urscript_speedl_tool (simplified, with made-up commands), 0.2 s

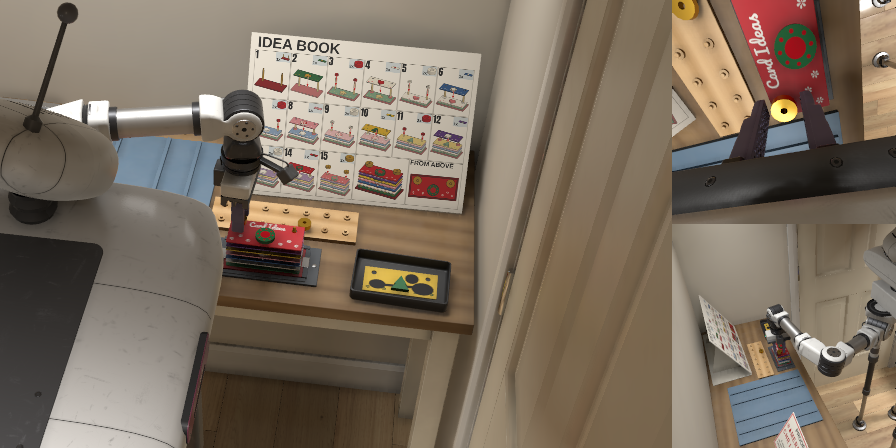R -69 1344 1407, 0 100 0, -15 0 -99, 32. Base. Camera 1434, 5 69 72, 100 -7 0

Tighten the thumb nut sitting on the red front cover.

speedl(in_tool([0.000, 0.000, 0.000, 0.00, 0.00, -2.03]), a=5)
rq_move(180)
set_base([0.000, 0.000, 0.00])
